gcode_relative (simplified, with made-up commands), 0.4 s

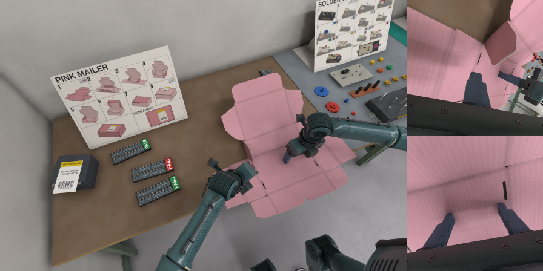R 469 -87 815, 1 0 -100, 0 -100 0, 79. L 458 124 858, 28 -58 -77, 11 -77 63, 0. Base. Camera 228 334 1572, 51 -15 -85, -35 -94 -5

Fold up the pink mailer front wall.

T2 G91 G1 X-85.3 Y-21.6 Z1.1 A17.8 B1.8 C-5.7 S0.0
